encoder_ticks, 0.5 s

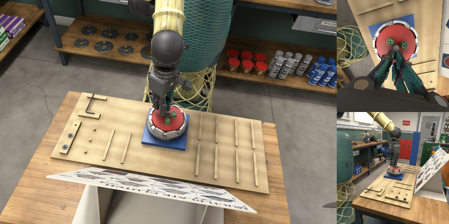R joints 162 -15 15 107 10 -52 128, 649 9 126, 0 -1 -100, 90 -43 0, 8. Torso joints 470. Camera 1171 104 752, -62 -8 -78, -23 97 8
3892,1883,2221,3267,2167,1456,3508,8,470

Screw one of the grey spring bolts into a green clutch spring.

3891,1882,2220,3266,2167,1455,3508,23,470
